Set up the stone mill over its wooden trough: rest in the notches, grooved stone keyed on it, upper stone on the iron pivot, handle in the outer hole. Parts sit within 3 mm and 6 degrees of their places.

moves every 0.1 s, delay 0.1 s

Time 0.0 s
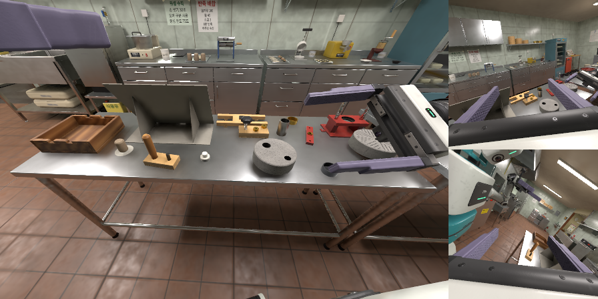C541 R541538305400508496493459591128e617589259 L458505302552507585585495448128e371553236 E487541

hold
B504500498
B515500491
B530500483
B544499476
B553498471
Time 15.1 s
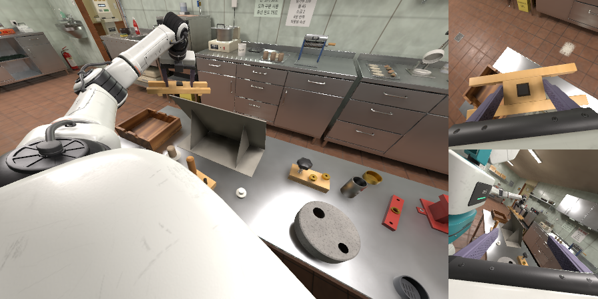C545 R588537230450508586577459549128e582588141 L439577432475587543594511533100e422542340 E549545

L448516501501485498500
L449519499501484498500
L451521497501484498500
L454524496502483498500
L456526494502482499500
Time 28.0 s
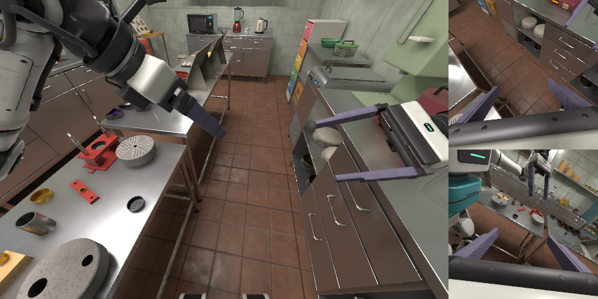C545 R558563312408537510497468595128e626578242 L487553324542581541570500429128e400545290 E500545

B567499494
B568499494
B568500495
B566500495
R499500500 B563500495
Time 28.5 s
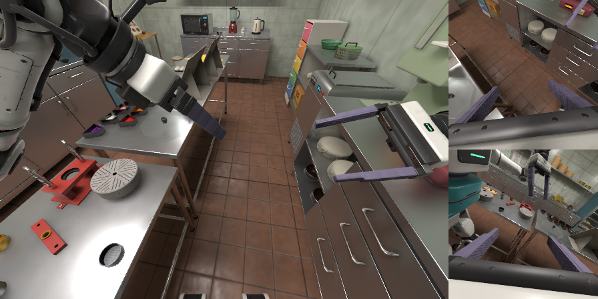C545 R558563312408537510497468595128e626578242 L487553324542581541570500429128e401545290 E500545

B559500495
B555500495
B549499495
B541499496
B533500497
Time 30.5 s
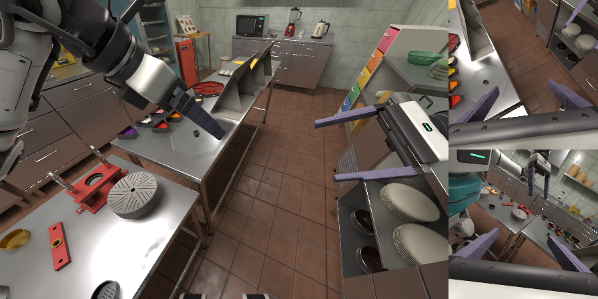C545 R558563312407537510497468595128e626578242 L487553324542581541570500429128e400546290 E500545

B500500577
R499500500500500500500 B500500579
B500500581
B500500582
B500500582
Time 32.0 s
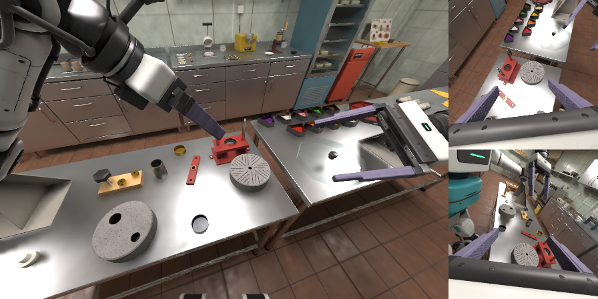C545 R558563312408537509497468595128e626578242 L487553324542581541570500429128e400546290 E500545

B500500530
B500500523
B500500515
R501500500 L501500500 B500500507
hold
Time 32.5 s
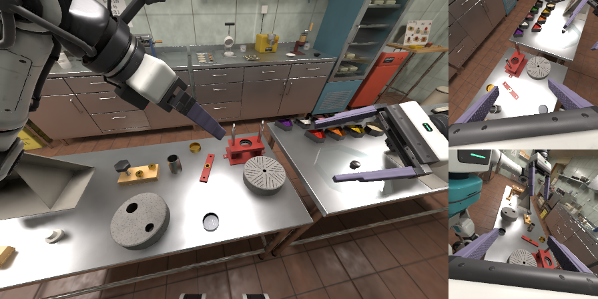C545 R558563312408537509497468595128e626578242 L487553324542581541570500429128e400545290 E500545

hold
hold
hold
R499515511498500495500 L512518500500498500500
R498530522495500491500 L524537499500497500500
R498535528495499490500 L530544499500496500500
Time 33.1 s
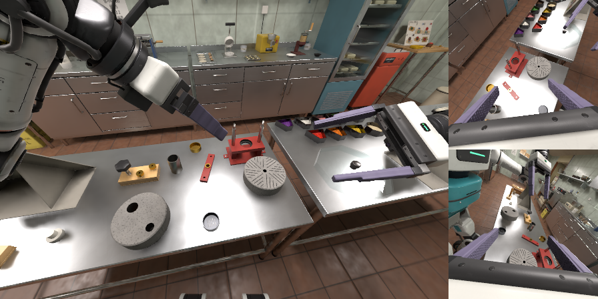C545 R558568315409542508495470595128e625577246 L491558324541581542571500430128e403549292 E500545

R499534529495499489500 L530541499500495500500
R500532529496500489500 L531540499500496500500
R501532530496500489500 L532540499500496500500
R501532530496500488500 L533539500501496499500
R502532529496499488500 L533538500501495499500
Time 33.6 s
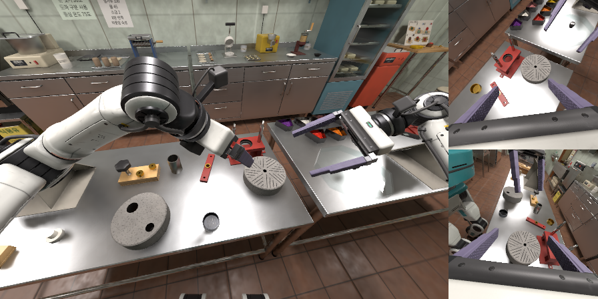C545 R557584330418557502489480597128e620576259 L506579324537581545577500436128e413558294 E500545

R503534526496498488500 L533539499500495499500
R503536524496498487500 L533539500500495499500
R503538520496497487500 L531540500500495499500
R504539515495496488500 L528541500500495500500
R503535509496496490500 L520541500500496500500
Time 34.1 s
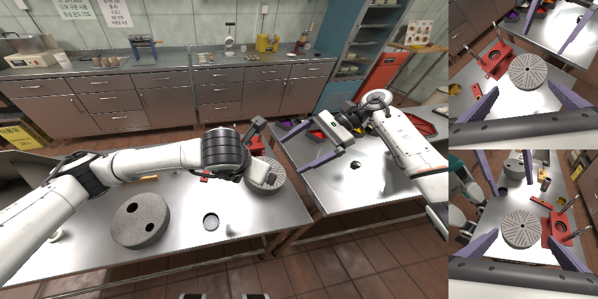C545 R559606344435576491480494598128e607572278 L526603324533581549583500444128e433571295 E500545

R502528503497496492500 L513536501500496500500
R501515500498498495500 L505522501
R501505500 L501507500
hold
hold
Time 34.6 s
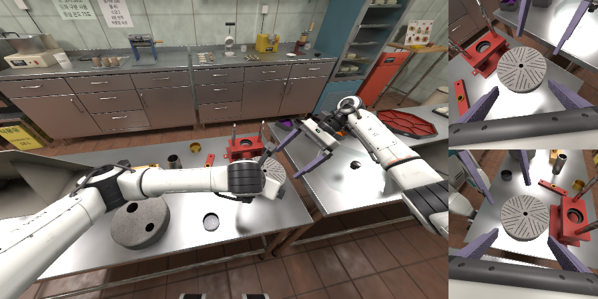C545 R560616345443581485475500597128e604571281 L530616324531581550585500448128e436575293 E500545

R499513498 L502513500
R497527497 L503527500
R494532498 L502532502
R492529499 L500530505
R492520499 L501520507
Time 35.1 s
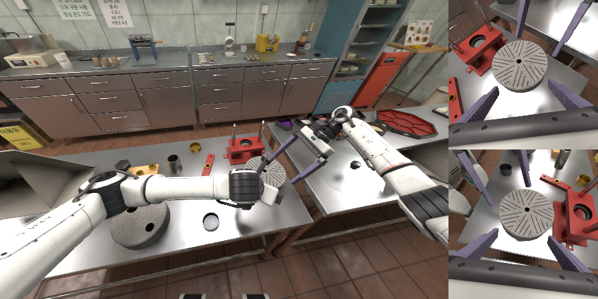C545 R558627344443581485475500597128e602576280 L531627325530581550585500448128e436580290 E500545

R492509499 L504509507
R492503497500499501500 L506501506501501499500
R493500497500498501500 L505498504501501498500
R492499496499498502500 L506496504501501497500
R489499494498497503500 L509494505502502497500
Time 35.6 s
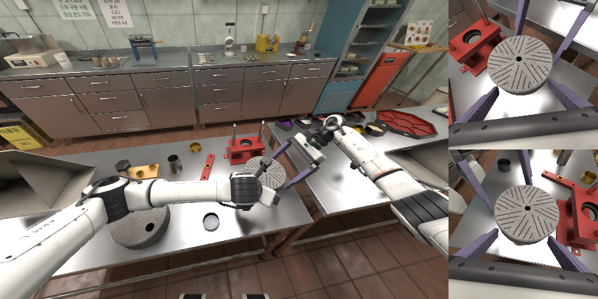C545 R555631344443581485475500597128e601577279 L532631327531581551585500448128e437581289 E500545

R486498493499495503500 L511492506503502496500
R484497492499495504500 L513489507503503495500
R483494492 L514486508503503494500
R483491492499495505500 L515483508504503494500
R483485492e493503504 L515477508
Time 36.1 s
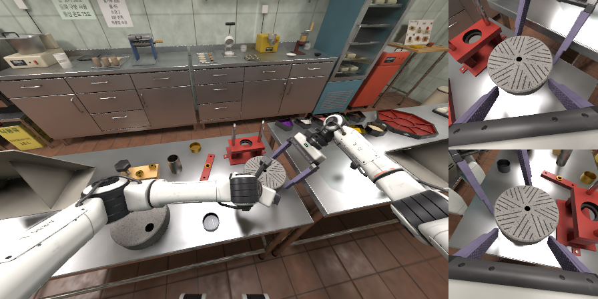C545 R555630343443581485475501597128e601577279 L532630327531581550586499448128e436581289 E500545

R483478492e495500503 L515470508
R483473492e498497503 L514465507
R483472491499495506497 L514464507506503494497
R484473492 L513465507506503495497
R484477492 L513469508505503495497
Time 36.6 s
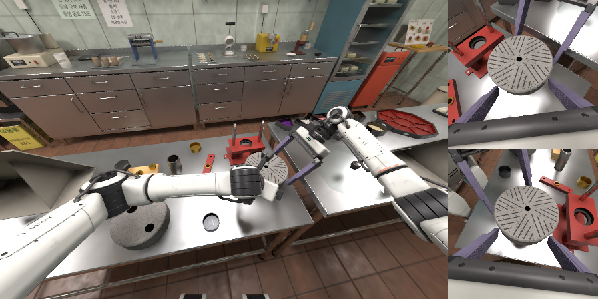C545 R555622343443581484475501597128e602575280 L532622327531581550586498449128e437577291 E500545

R484483492500495505497 L513476508
L513483507
hold
R484494491
hold
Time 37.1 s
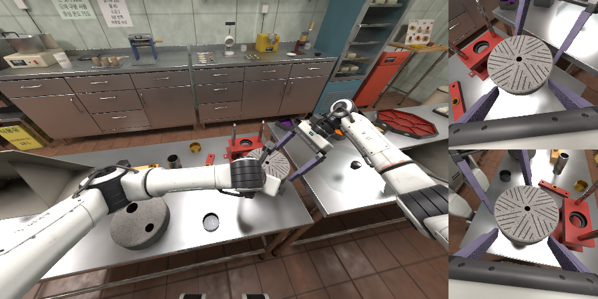C545 R555618344444581485475501597128e602574280 L532618327531581549586498449128e437576292 E500545

hold
R481491488500497507500 L509482506507506495500
R476487485500500507500 L503478504507508496500
R468480480500502507500 L495472501507511496500
R460475477500504506500 L487467499506513495500
R453472473500506506500 L480465497506515494500
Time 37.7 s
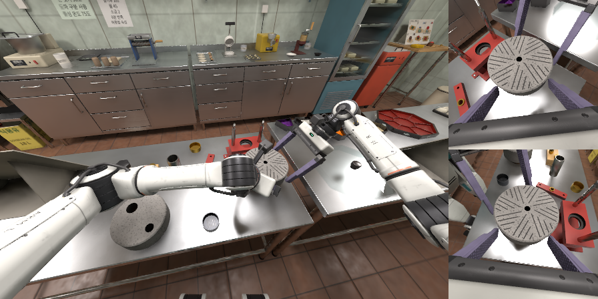C545 R550614340441581491484500599128e607577274 L526614325534581548581500441128e427573292 E500545

R448472471500507507500 L476465495506516494500
R446472470500507507500 L474466493506516494500
R446472471500507507500 L475466493505516494500
R446473472501507507500e491511498 L475467493505516494500
R445473472501506507500e488512502 L475468491505516494500
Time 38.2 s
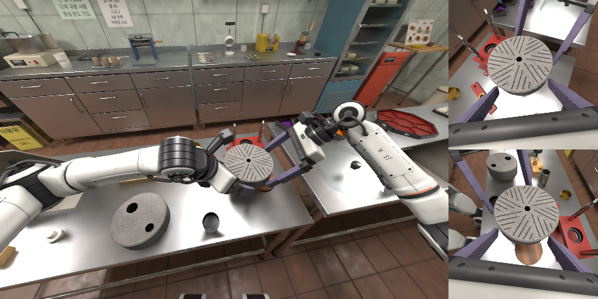C545 R531604329441580505508499600128e609581268 L505603320545581538564500424128e399564284 E500545

R445472472501507506500e485509507 L476469490505516494500
R447472473501507506500 L477470490505517494500
R451472477502507507500 L482471492504516494500
R458475480502506507500 L489474493504515495500
R467479486502503507500 L499479494504512495500
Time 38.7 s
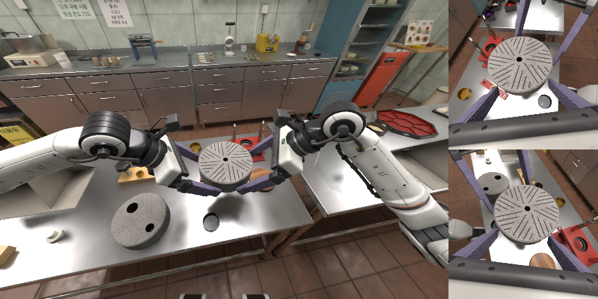C545 R512594318444580520532499595128e602583273 L485593316554580526544500410128e380555269 E500545

R475483491502499507500 L506484495504508494500
R480487494 L512488496
L514490496503505495500
hold
hold
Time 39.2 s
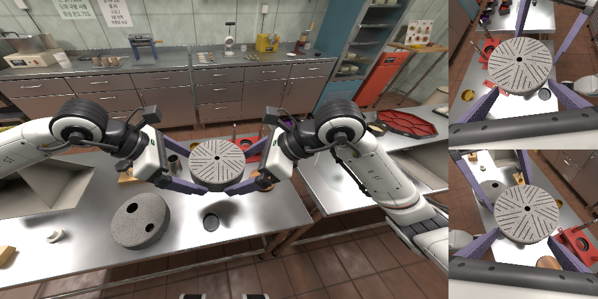C545 R508591316444580523537500593128e600583275 L481591315555580524539500408128e378553267 E500545

L516491496
B500500496
B500500489
B500500480
B500500472
L517491497 B500500465
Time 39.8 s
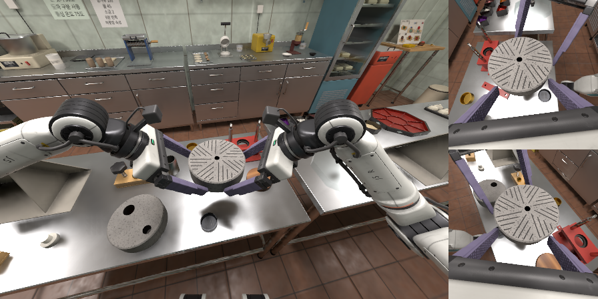C545 R509591316444580523537500593128e600583275 L481591315555580524539501408128e378553267 E500545

B500500458
B500500451
R485490495 B500500445
B500500439
R485490495502495506500 B500500434
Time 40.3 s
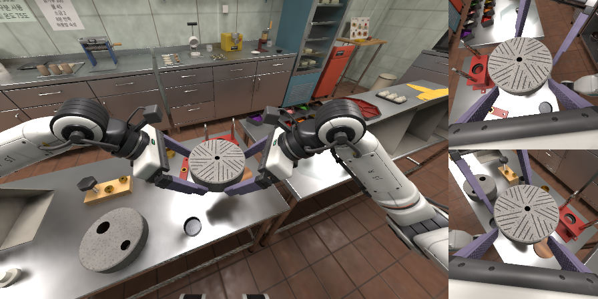C545 R509591316444580523537499593128e602583272 L481591315555580524539500408128e380553270 E500545

B500500429
B500500426
L517491496 B500500423
R485490496 B500500420
B500500419
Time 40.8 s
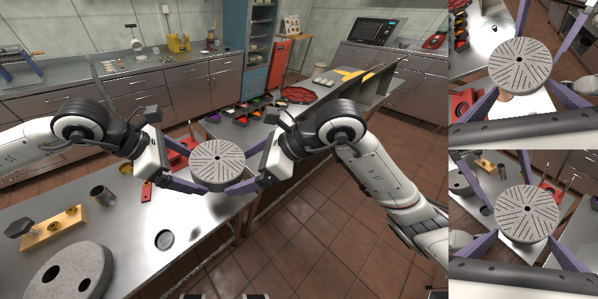C545 R509591316445580523537500593128e602583272 L481591315555580523539500408128e380554271 E500545

B500500418
B500500419
L516490496 B500500420
B500500421
B500500424
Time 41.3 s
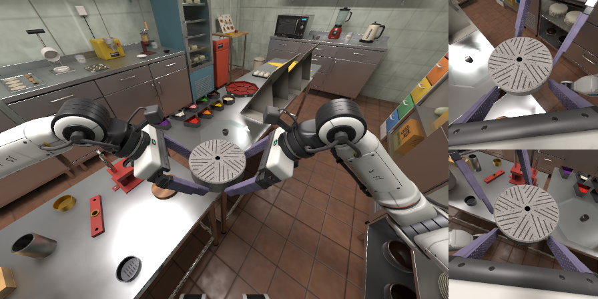C545 R509591316445580523537500593128e602583272 L481591315555580524539500408128e380554271 E500545

B500500427
B500500431
B500500436
L515491496 B500500442
B500500448
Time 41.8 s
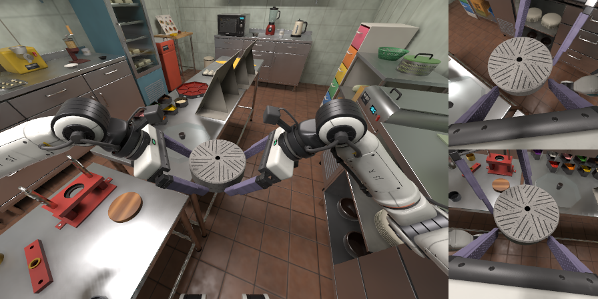C545 R509591316445580522537500593128e602583273 L481591315555580524539500408128e379554270 E500545

B500500454
B500500461
R484489496 B500500468
B500500476
R483489496 B500500484
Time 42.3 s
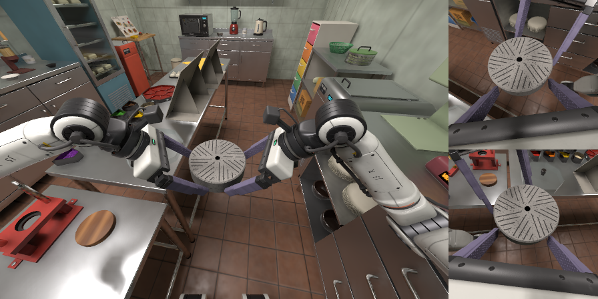C545 R509591316445580522537500593128e601583274 L481591315555580524539500408128e378554268 E500545

L514491496 B500500492
R483490496 B499500498
B496500500
B491500500
B486500500
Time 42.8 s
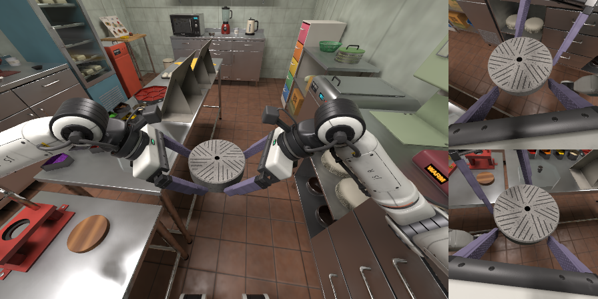C545 R509591315445580522537500593128e600583275 L481591315555580524539500408128e378553267 E500545

B482500500
B478500500
B474500500
B470500500
B466500500
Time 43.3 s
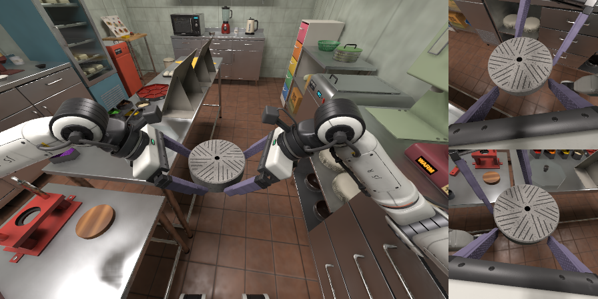C545 R509591316445580522537500593128e600583273 L481591315555580524539501408128e378553265 E500545

B463500500
B459500500
B455500500
B451500500
B448500500
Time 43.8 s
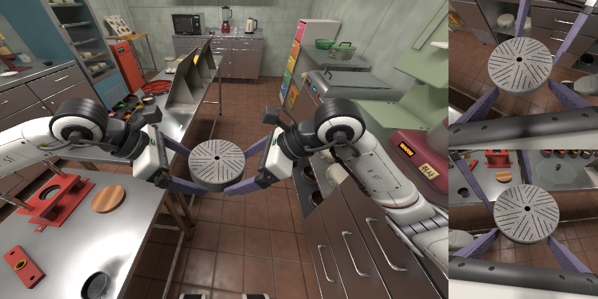C545 R509592315445580522537500593128e600583275 L481591315555580524539501408128e378553267 E500545

B445500500
B443500500
B440500500
B437500500
B435500500
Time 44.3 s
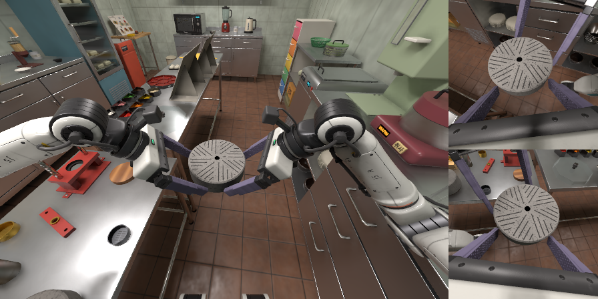C545 R509592315445580522537500593128e600583275 L481591315555580524539501408128e378553267 E500545

B433500500
B431500500
B430500500
B429500500
B427500501
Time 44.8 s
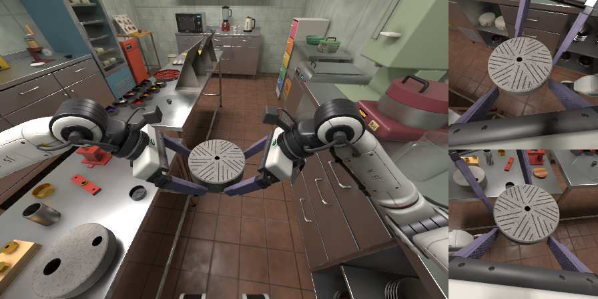C545 R509591316445580522537500593128e600583271 L481591315555580524539501408128e378553263 E500545

B426500501
B426500500
B426500500
B426500500
B426500500
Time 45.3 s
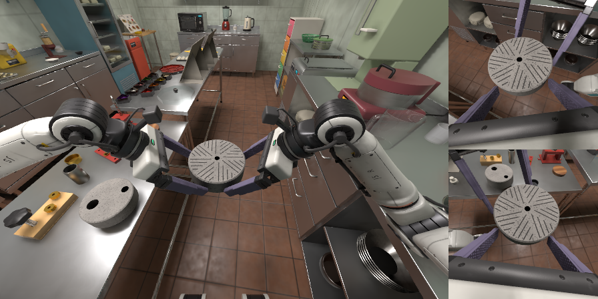C545 R509592315445580522537500593128e600583271 L481591315555580524539501408128e378553263 E500545

B426500500
B427500500
B428500500
B429500500
B431500500
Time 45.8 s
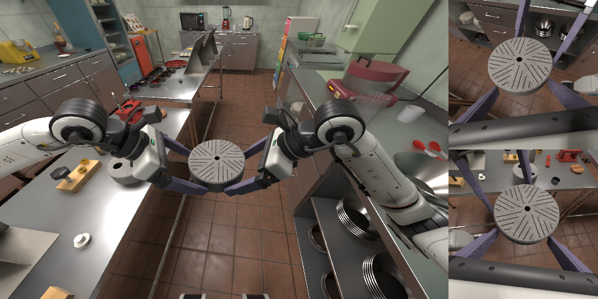C545 R509591316445580522537500593128e600583271 L481591315555580524539501408128e378553263 E500545

B433500500
B434500500
B436500500
B439500500
B442500500
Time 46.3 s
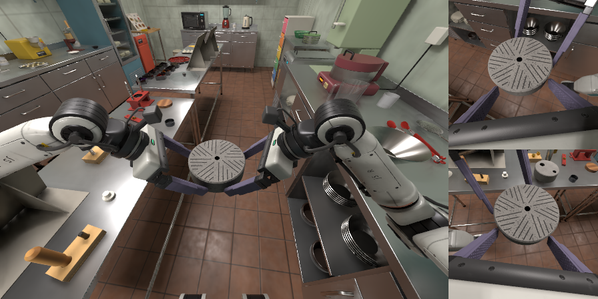C545 R509591316445580522537500593128e600583272 L481591315555580524539501408128e378553264 E500545

B445500500
B448500500
B451500500
B454500500
B457500500
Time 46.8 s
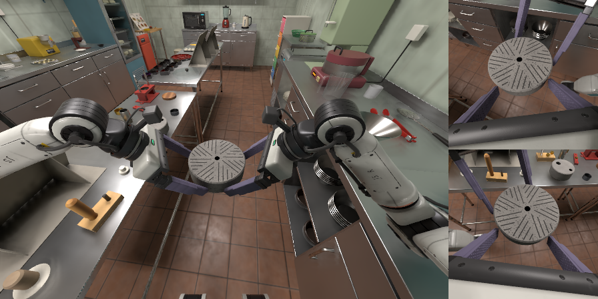C545 R509591316445580522537500593128e600583273 L481591315555580524539501408128e378553265 E500545

B461500500
B465500500
B469500500
B473500501
B478500501
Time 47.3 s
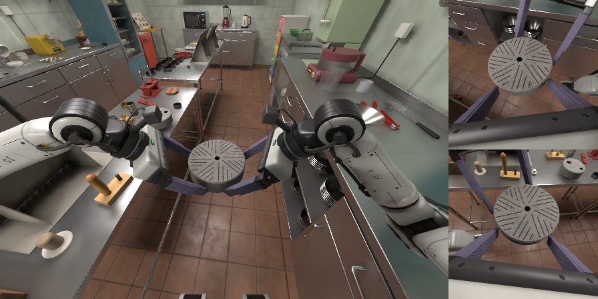C545 R509591316445580522537500593128e600583275 L481591315555580524539501408128e378553267 E500545

B482500500
B486500499
B490500500
B494500500
B498500501
